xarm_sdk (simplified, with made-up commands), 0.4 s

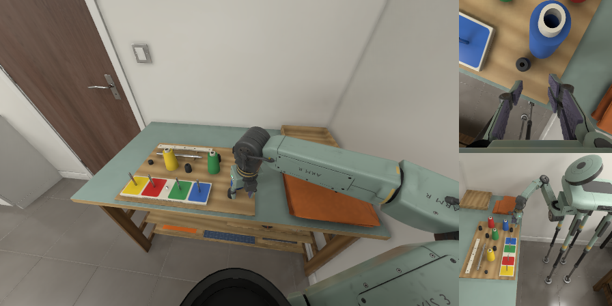R 573 -8 850, 15 6 -99, 38 -93 0, 48. Base. Camera 241 7 1311, 76 7 -64, 9 -100 0
arm.set_servo_cartesian([572.9, -8.1, 850.0, 180.0, -9.5, 22.2])
arm.set_gripper_position(338)
base.move(0.0, 0.0, 0.0)

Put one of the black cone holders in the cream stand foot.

arm.set_servo_cartesian([577.8, -0.1, 857.3, 179.8, -9.0, 4.4])
base.move(-0.2, 0.0, 0.0)
